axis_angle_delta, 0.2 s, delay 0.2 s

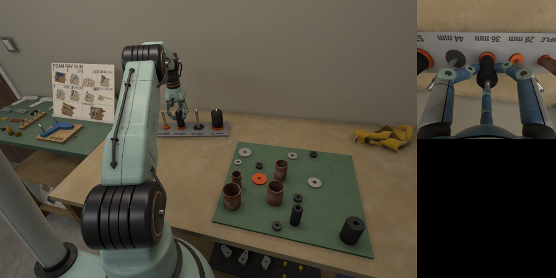R 624 207 81, 0 0 -100, 30 95 0, 29, tips 0 -22 146, 21 11 147, -19 11 146. Base. Camera -204 -253 664, 73 29 -62, 30 -95 -9

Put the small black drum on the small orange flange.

position: -0.1 0.0 -0.4; gripper: 1.5; thumb: 0.0 0.6 -0.2; index: -0.7 -0.5 -0.3; middle: 0.7 -0.4 -0.3
base: 0.0 0.0 0.0
